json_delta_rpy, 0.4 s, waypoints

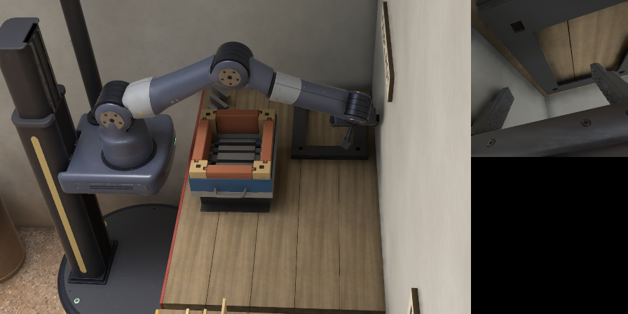R 707 108 74, 0 61 -79, -100 -1 0, 104. Base. Camera 642 -1453 1465, -13 71 -69, 99 11 -8

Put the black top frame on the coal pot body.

{"arm": {"position": {"x": -1.1, "y": 46.7, "z": -58.6}}, "base": {"forward": 0.0, "left": -0.2, "turn_left": 0.0}}
